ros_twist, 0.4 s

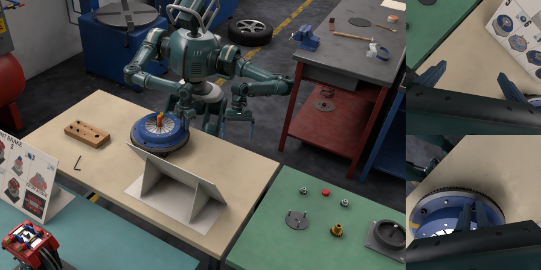R 376 120 101, 0 0 -100, 53 85 0, 12. L 477 415 218, 39 17 -91, 40 -92 0, 110. Base. Camera 1747 732 1277, -72 -27 -63, -39 92 5

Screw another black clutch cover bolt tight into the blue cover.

right_twist: {linear: {x: 0.001, y: -0.001, z: -0.027}, angular: {x: 0.00, y: 0.00, z: -0.04}}
right_gripper: {position: 0.000}
left_twist: {linear: {x: 0.000, y: 0.000, z: 0.000}, angular: {x: 0.00, y: 0.00, z: 0.00}}
left_gripper: {position: 0.110}
cmd_vel: {linear: {x: 0.000, y: 0.000}, angular: {z: 0.000}}
